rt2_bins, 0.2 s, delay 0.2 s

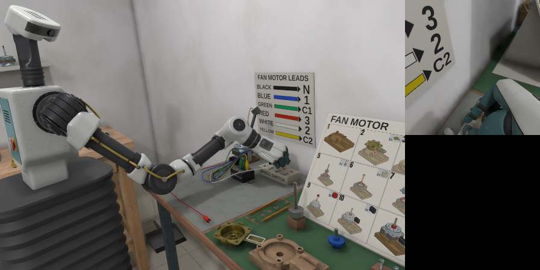R 640 -477 66, 62 4 -78, 2 -100 -3, 0, tips 14 37 124, 18 54 127, 7 44 70, -10 41 62, -21 40 57. Base. Camera -238 -1082 480, 62 74 -26, 74 -66 -12

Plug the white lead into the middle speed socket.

0 137 128 126 124 143 109 212 129 128 128 128 125 127 128 128 128 128 128 129 128 127 129 128 128 128
